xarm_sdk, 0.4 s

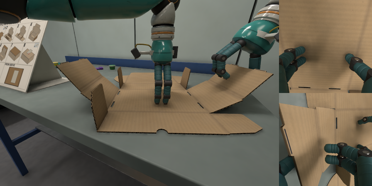R 526 -210 65, -2 43 -90, -1 90 43, 20, tips 0 -31 131, 12 6 129, -12 6 130. L 531 -35 19, -1 -1 -100, 100 3 -1, 80, tips 0 49 146, 12 -48 147, -12 -48 147. Base. Head 4 22. Camera 195 6 151, 92 6 -38, 6 -100 0
right.set_servo_cartesian([525.6, -210.2, 65.1, 154.3, -0.7, -179.0])
right.set_gripper_position(137)
right.move_thumb(0.0, -31.3, 130.9)
right.move_index(11.5, 6.1, 129.5)
right.move_middle(-11.5, 6.2, 129.6)
left.set_servo_cartesian([531.1, -34.6, 18.9, -179.4, 0.5, 91.6])
left.set_gripper_position(540)
left.move_thumb(0.0, 49.1, 145.6)
left.move_index(11.5, -48.3, 146.5)
left.move_middle(-11.5, -47.9, 146.6)
base.move(0.0, 0.0, 0.0)
head.move(3.5, 22.2)

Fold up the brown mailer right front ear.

right.set_servo_cartesian([527.1, -210.2, 63.9, 154.3, -0.8, -179.0])
right.set_gripper_position(0)
right.move_thumb(0.0, -8.8, 121.4)
right.move_index(11.5, -11.3, 123.1)
right.move_middle(-11.5, -11.4, 123.2)
left.set_servo_cartesian([531.0, -34.5, 4.0, -179.5, 0.7, 91.8])
left.set_gripper_position(516)
left.move_thumb(0.0, 47.2, 146.2)
left.move_index(11.5, -44.3, 148.4)
left.move_middle(-11.5, -48.0, 147.6)
base.move(0.0, 0.1, 0.0)
head.move(3.5, 22.0)
